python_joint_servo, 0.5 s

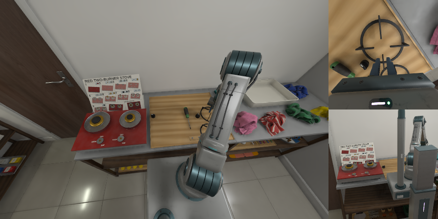R joints 26 41 -8 104 9 36 -4, 491 -273 84, 0 0 -100, -59 -81 0, 18. Torso joints 553. Base. Camera 0 143 759, 63 -6 -78, -9 -100 0
arm.servo_j([0.460, 0.708, -0.141, 1.812, 0.162, 0.631, -0.070])
arm.gripper.move(0.018)
torso.move(0.553)
base.move(0.000, 0.000, 0.000)

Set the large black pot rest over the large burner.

arm.servo_j([0.467, 0.734, -0.133, 1.805, 0.173, 0.617, -0.071])
